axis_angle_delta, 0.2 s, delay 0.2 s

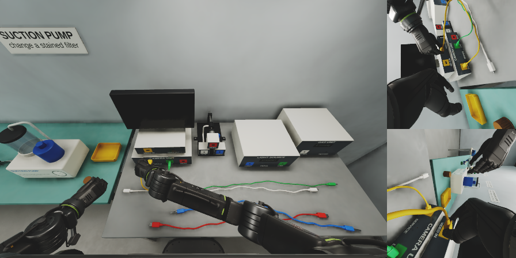R 421 192 1007, 77 -2 -64, 2 100 -1, 6, tips 13 26 104, 13 51 106, 5 38 53, -9 36 47, -18 35 42. L 327 367 1023, 58 49 -64, -65 76 0, 16, tips 13 -19 105, 13 -60 105, 6 -37 62, -8 -34 55, -18 -33 50. Base. Head 0 50. Camera 128 3 1590, 65 0 -76, 0 -100 0

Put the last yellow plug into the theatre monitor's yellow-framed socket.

right position: 2.6 2.6 -2.4; rotation: 0.18 0.09 0.98 2.1; gripper: 0.0; thumb: 0.3 2.3 -0.9; index: 0.5 -2.5 -1.1; middle: 0.0 0.0 0.0; ring: 0.0 0.0 0.0; little: 0.0 0.0 0.0
left position: 0.1 0.0 0.0; gripper: 1.7; thumb: 0.0 0.0 0.0; index: 0.0 0.0 0.0; middle: 0.0 0.0 -0.1; ring: 0.0 0.0 0.0; little: 0.0 0.0 -0.1
base: 0.0 0.0 0.0
